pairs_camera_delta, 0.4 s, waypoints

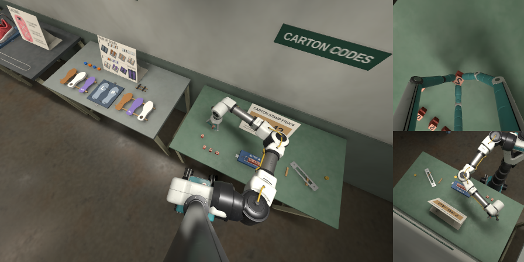R 140 -39 1153, 0 30 95, 98 20 -6, 18, tips 0 -14 198, 14 8 199, -14 7 199. Base. Camera 1121, 0 -38 -93

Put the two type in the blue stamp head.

position x=+110 y=+101 z=-66 rotation rx=+13.1 ry=+3.4 rz=+5.9 grip=-15 thumb thumb_x=+0 thumb_y=+7 thumb_z=-2 index index_x=-13 index_y=-5 index_z=-5 middle middle_x=+13 middle_y=-6 middle_z=-4 | base forward=+0 left=+0 turn_left=+0.0
